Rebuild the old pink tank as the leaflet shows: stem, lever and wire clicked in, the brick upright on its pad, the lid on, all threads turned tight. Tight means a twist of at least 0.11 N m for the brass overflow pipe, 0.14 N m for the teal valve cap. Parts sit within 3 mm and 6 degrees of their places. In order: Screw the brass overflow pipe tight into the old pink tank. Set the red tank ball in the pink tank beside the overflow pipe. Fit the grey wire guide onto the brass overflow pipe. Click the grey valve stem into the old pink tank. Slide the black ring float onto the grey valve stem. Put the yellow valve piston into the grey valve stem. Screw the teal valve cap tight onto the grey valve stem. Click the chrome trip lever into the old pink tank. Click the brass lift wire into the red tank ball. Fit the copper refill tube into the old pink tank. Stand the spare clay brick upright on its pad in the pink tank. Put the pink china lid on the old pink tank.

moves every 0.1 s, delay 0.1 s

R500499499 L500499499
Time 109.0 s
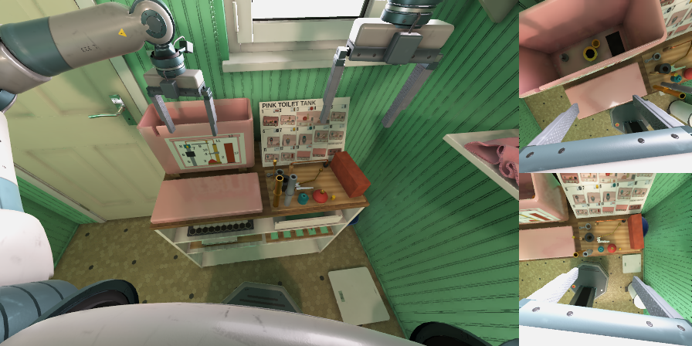C550 R555560332500600500599500489128e630505293 L450587359500600500599500489128e375533319 E506550

R500496499 L500496499
R500490499e499492502 L500489499e502492501
R500482498e500484501 L501481499e502483502
R500478498e500479502 L501477499e502478502
R501482498e500483502 L501482498e501482502
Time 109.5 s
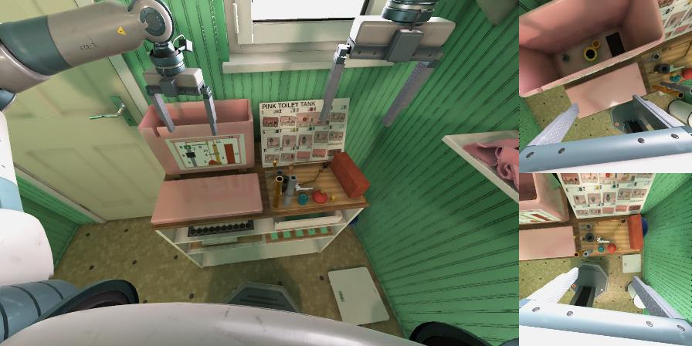C550 R555560332500600500599500489128e630504292 L450587359500600500599500489128e376531319 E506550

L500490498
R501496499
hold
hold
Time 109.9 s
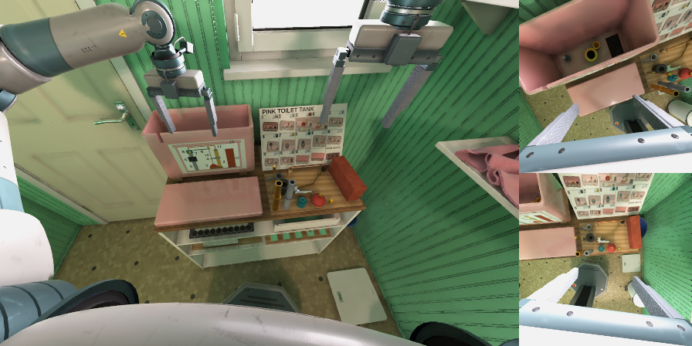C550 R556560332500600500599500489128e630506293 L450588359500600500599500489128e375533319 E506550

hold
hold
B501504501
B503512505
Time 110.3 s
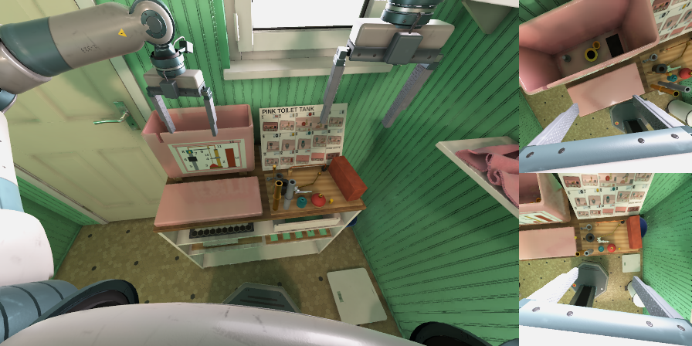C550 R556560332500600500599500489128e629505293 L450587359500600500599500489128e375533319 E506550

B505523509
B507534514
B510544517
B512552521
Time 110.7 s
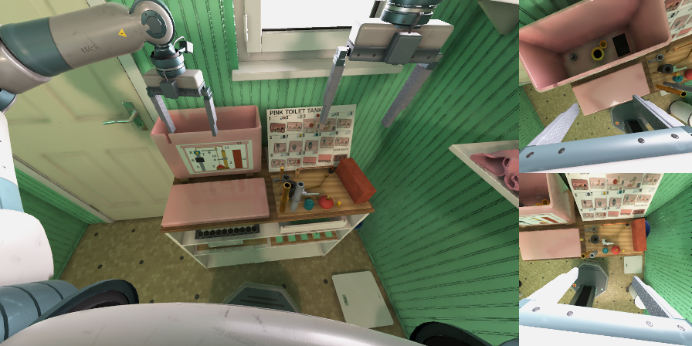C550 R555560332500600500599500489128e625505295 L449587359499600500599501489128e370533320 E506550

B513558523
B513563525
R500499498 B514566527
B514567527
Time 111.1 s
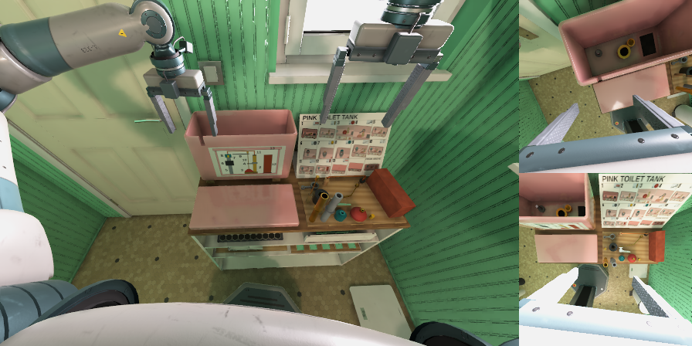C550 R555560332500600500599500489128e625505295 L450588358500600500599500489128e370533319 E506550

B514566527
B513564526
B512559524
B511552521
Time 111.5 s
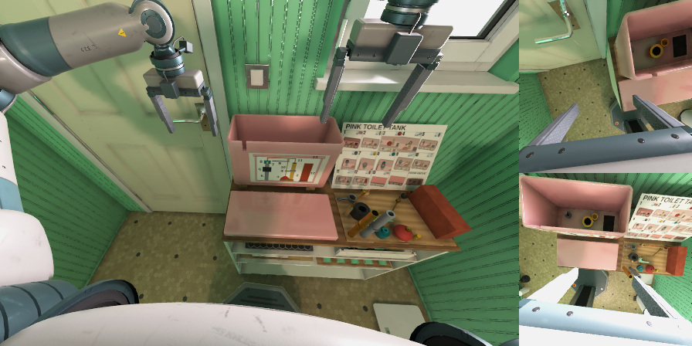C550 R556560332500600500599500489128e627505294 L450588358500600500599500489128e372533319 E506550

B509543517
B508533514
B505523509
B503512505
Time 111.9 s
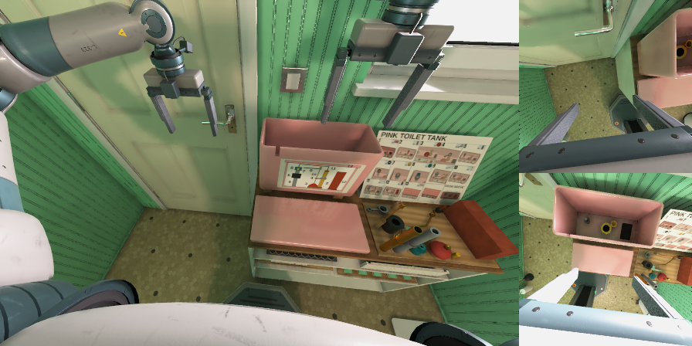C550 R556560332500600500599499489128e630506293 L450588358500600500599500489128e376533319 E506550

hold
hold
hold
hold
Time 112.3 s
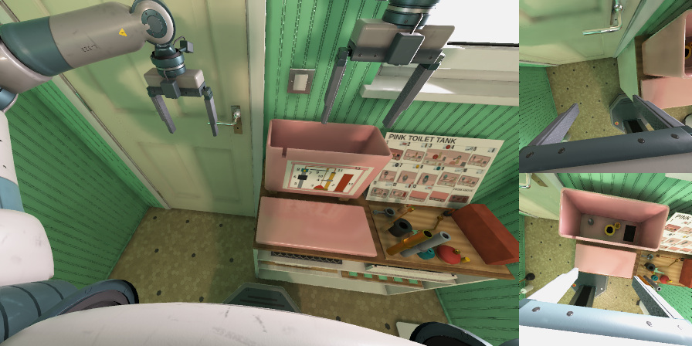C550 R556560332500600500599500489128e630506293 L450587358500600500599500489128e375533319 E506550

hold
E497500
E478498
E449495
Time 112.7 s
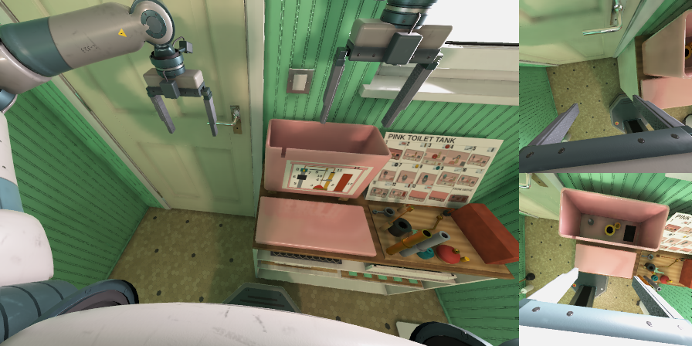C550 R555560332500600500599500490128e630505294 L449588358500600500599500490128e375533318 E506550

E420493
E407492
E417493
E446495
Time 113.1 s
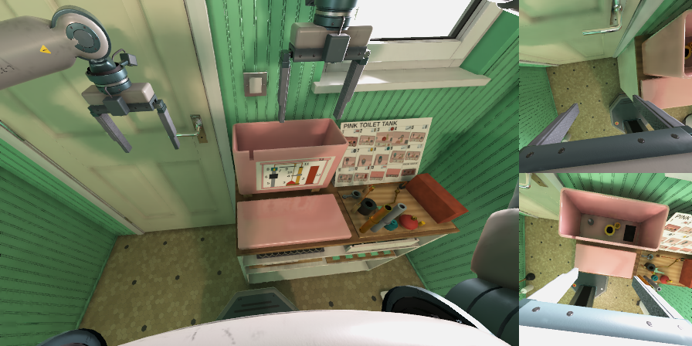C549 R520561343500600500598500521128e603506329 L411588335500600500598500521128e353533275 E488549

L501499499
hold
hold
hold
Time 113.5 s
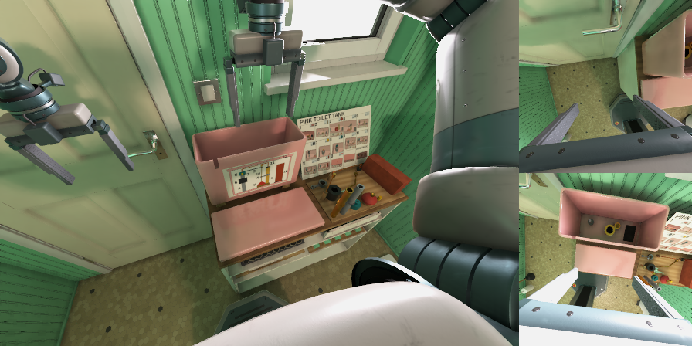C548 R504561345500600500594500534128e588506342 L398588322500600500594500534128e348534254 E480548

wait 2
R510506498500503500460
R520514497500507500460
R535526496500511500460
R545534495500515500460
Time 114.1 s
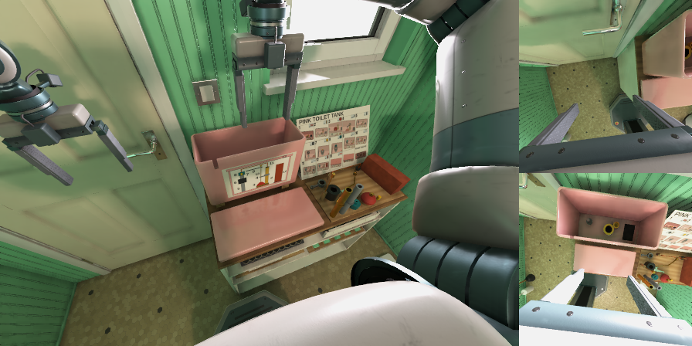C548 R508564344500600500596500529087e594509341 L398588322500600500594500534128e348534254 E480548

R554541494500518500464e552527487
R558544494500520500500e557530482
R561547493500521500500e559534478
R561547493500521500500e558538475
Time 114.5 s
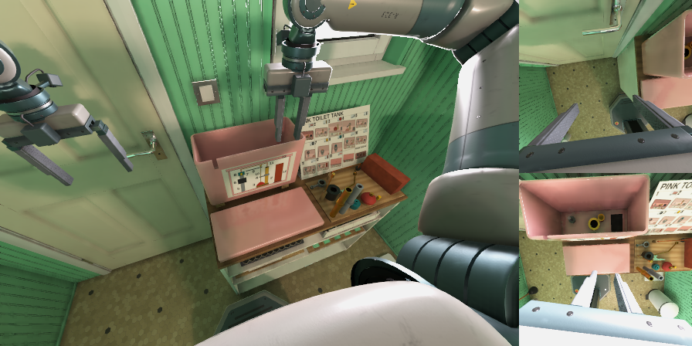C548 R526578343500600500600500508040e613519336 L397588322500600500594500534128e348534254 E480548

R561548493500521500500e557539470
R561547493500521500500
R561547493500521499500
R561547493500521499500
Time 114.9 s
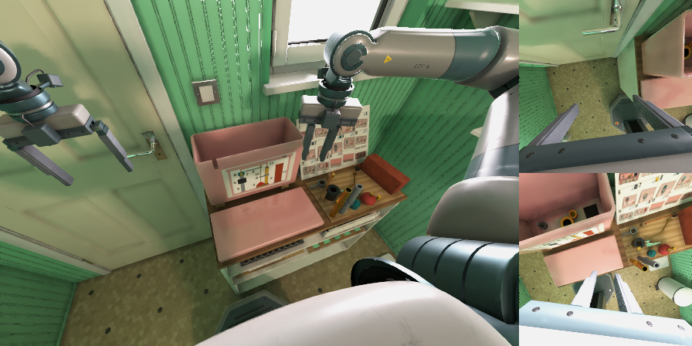C548 R547596341499600500599501483040e633534324 L397588322500600500594500534128e348534254 E480548

R560547493500521499500
R560547493500521500500
R555543493500519500500
R549538494500517499500
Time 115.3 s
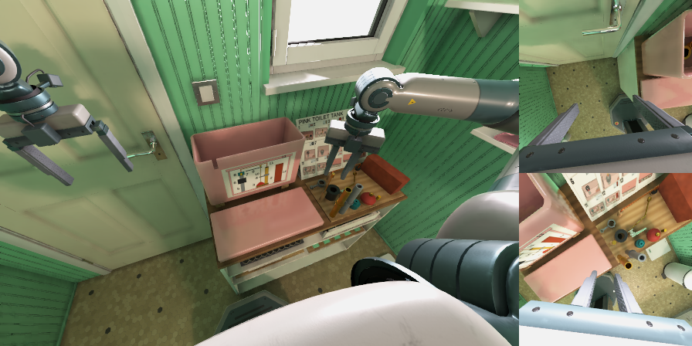C548 R565610339499600500592500462040e645545311 L397588322500600500594500534128e348534254 E480548

R537528495501513499500
R526520497501509499500
R514510498501505499500
hold
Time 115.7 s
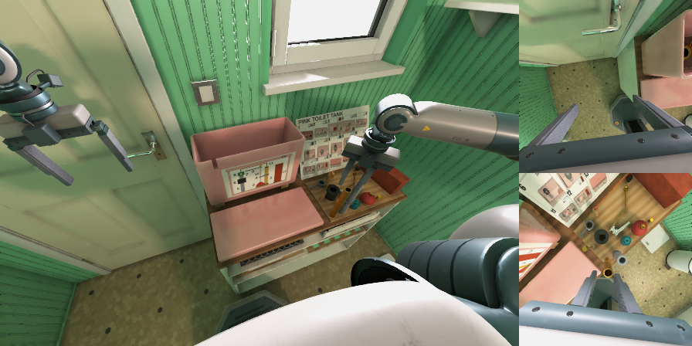C548 R580622338500600500584500445040e654554295 L397588322500600500594500534128e347534254 E480548

hold
R500499499500500500500
hold
hold
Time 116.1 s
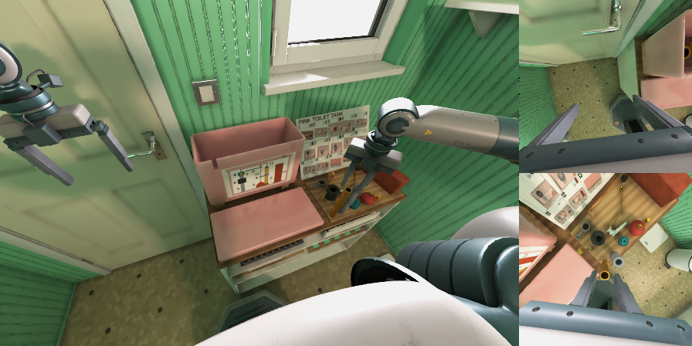C548 R581623338500600500583500445040e654554295 L397589322500600500594500534128e348534254 E480548

R498506498
R497513498
R497520498
R498521498
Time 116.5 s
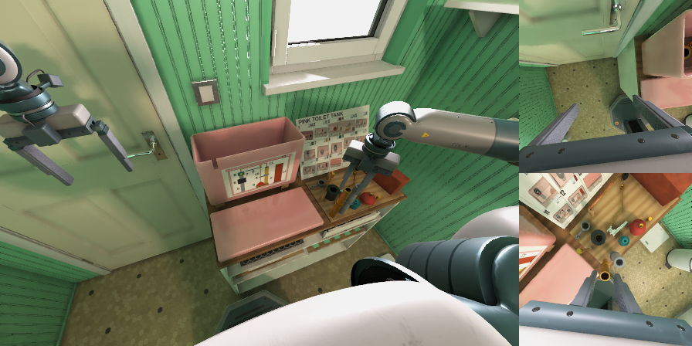C548 R580627338500600500583500445040e654554296 L397588322500600500594500534128e348534254 E480548

R500521498
R500517499
R500511499
hold
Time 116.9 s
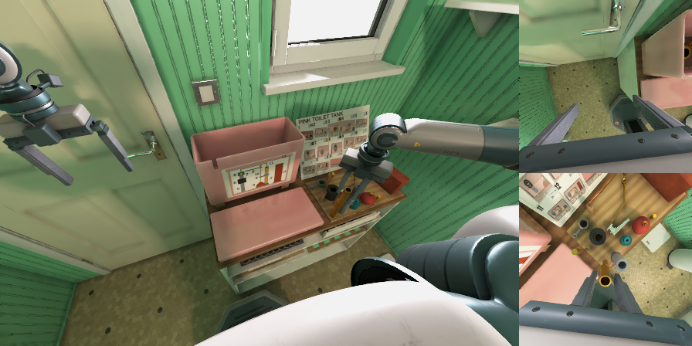C548 R580633338500600500583500445040e654555296 L397588322500600500594500534128e348534254 E480548

hold
R500499498500500500460
hold
hold
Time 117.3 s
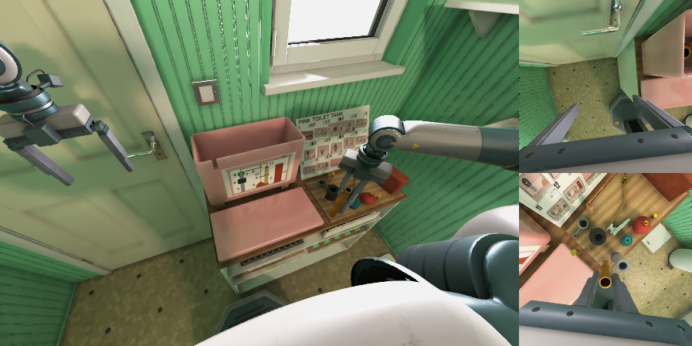C548 R580634338500600500583500445024e654555296 L397588322500600500594500534128e348534254 E480548

hold
R499498499
R499490499
R499481499
R500469499
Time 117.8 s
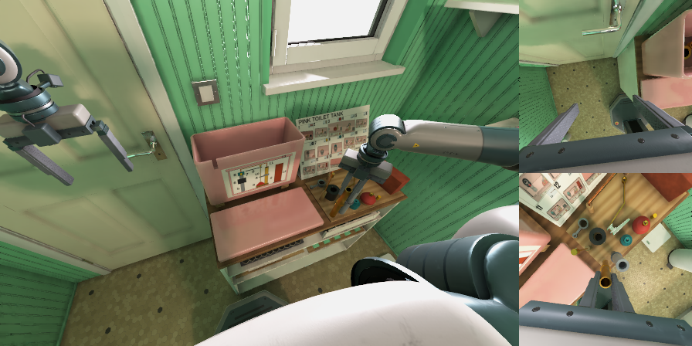C548 R580631338500600500583500445024e654555296 L397588322500600500594500534128e348534254 E480548

R500463499
R500466499
R499474499
R499485499
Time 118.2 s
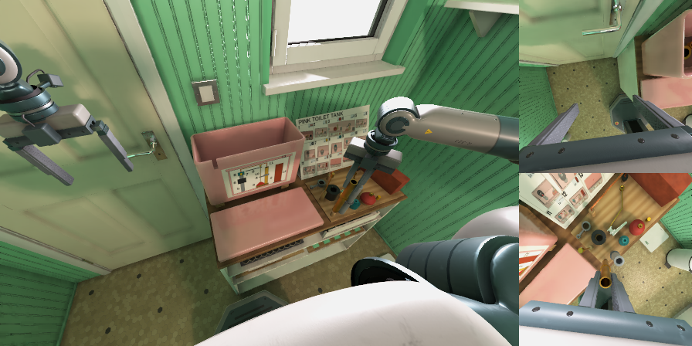C548 R580620338500600500583500445024e654554295 L397588322500600500594500534128e348534254 E480548

hold
R500497499
hold
hold
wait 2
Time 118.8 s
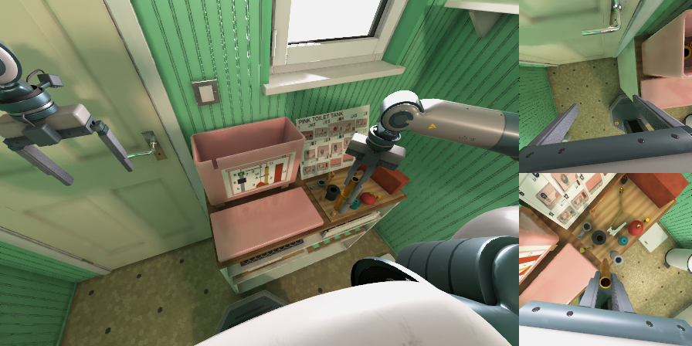C548 R580619337500600500583500445024e654554295 L397588322500600500594500534128e348534254 E480548

R499498498
hold
hold
R500498498
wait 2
R500486499500498500500
R499472499500495500500
R498453500500490500500
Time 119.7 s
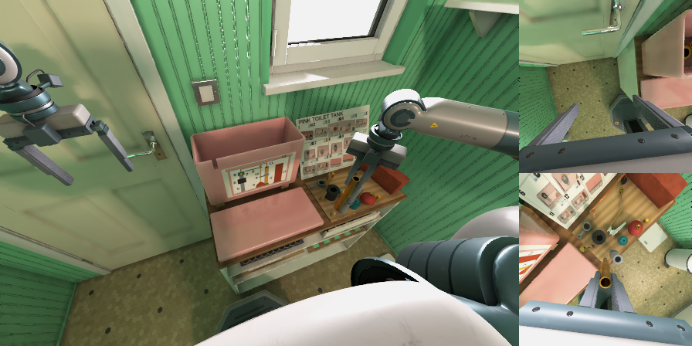C548 R580615337500600500584500446024e654553295 L397588322500600500594500534128e347534254 E480548

R495440502500487500500
R489429507500483500500e486476524
R481426512500481500500e480466533
R471428519500480499500
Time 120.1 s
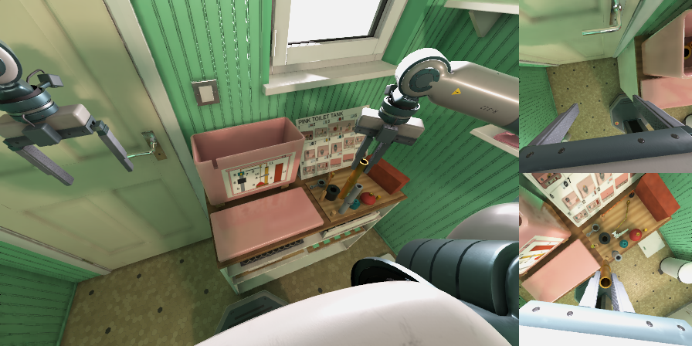C548 R577593340499600500593501463024e650547302 L397588322500600500594500534128e347534254 E480548

R462433525500479499500
R453442531501479499500
R446452536501480500500
R441463540501481500500e445459548
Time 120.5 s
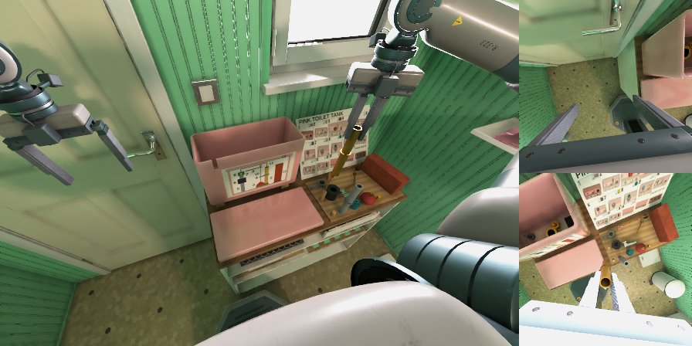C548 R563572350500600500599499487024e637531318 L397588322500600500594500534128e348534254 E480548

R438470542500482501500e441463545
R436474543501483500500
R435476544501483501500
R435477544502483501500
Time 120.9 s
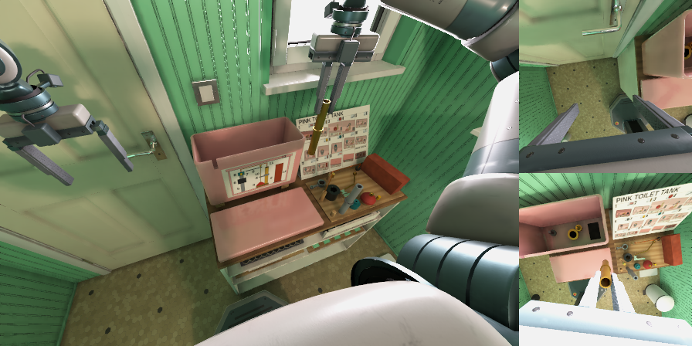C548 R541563365501600499600500508024e616519333 L397588322500600500594500534128e348534254 E480548

R435478545501483501500e430481533
R435482545502482500500e427483529
R435488545502481500500e424488526
R438501543502479500500e428499524
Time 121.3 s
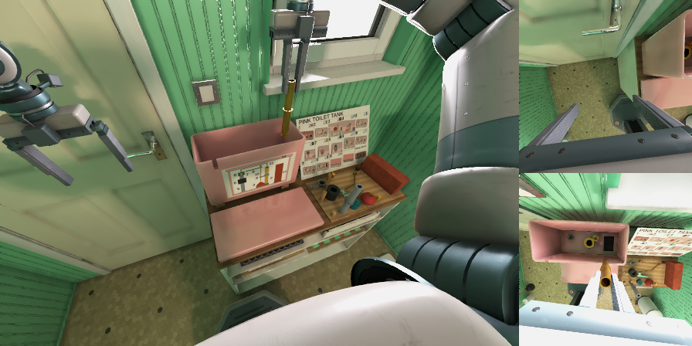C548 R519556381500600499596500529024e591513344 L397589322500600500594500534128e348534254 E480548

R443517540501477501500e434509522
R454538533501476501500
R467556525501477501500
R482570515502479500500
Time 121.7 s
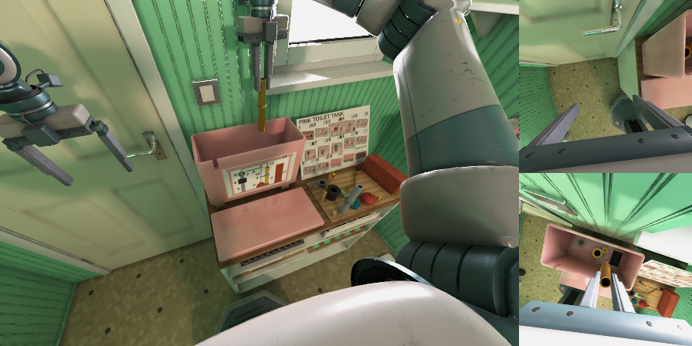C548 R501567393500600499584500555024e573518351 L398589322500600500594500534128e348534254 E480548

R493577508501480500500
R500581502501481501500e506543511
R502580500500483501500e506542509
R502575499500485501500e505539507
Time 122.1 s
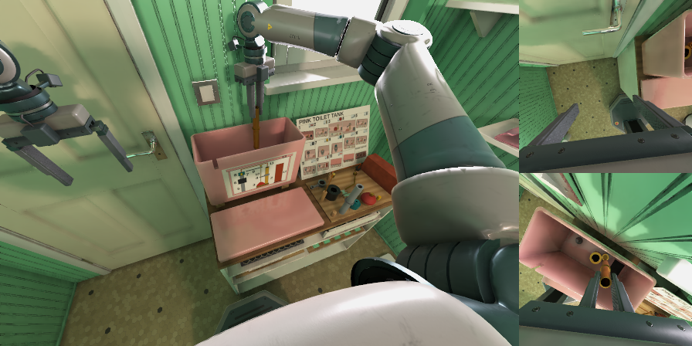C548 R498594395500600500569500572024e574532354 L398588322500600500594500534128e348534254 E480548

R501566498500487500500
R501551498500491500500
R501536498
R501519499
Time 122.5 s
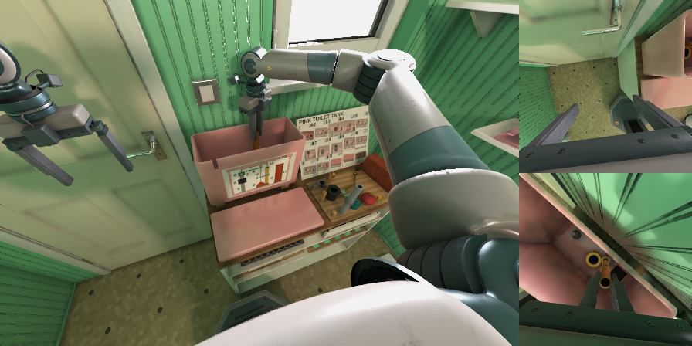C548 R499614395500600500560500580024e575542356 L398589322500600500594500534128e348534253 E480548

R501507499
hold
hold
hold
hold
